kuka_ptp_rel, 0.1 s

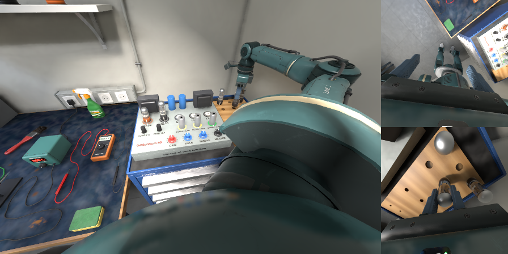R joints 80 100 -80 75 91 -90 -45, 284 -681 105, 0 -1 -100, 35 -94 1, 29. L joints 162 21 -125 74 -28 110 -137, 360 142 490, 0 0 -100, 0 -100 0, 110. Torso joints 486. Base. Head -49 44. Camera 83 -62 457, 46 -54 -70, -76 -65 0

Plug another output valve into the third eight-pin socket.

R: PTP_REL {A1 0.36, A2 0.58, A3 1.33, A4 2.20, A5 -0.23, A6 -1.62, A7 2.64}
R: GRIP(0.3)
L: PTP_REL {A1 0.02, A2 0.05, A3 -0.01, A4 0.03, A5 -0.01, A6 0.00, A7 -0.01}
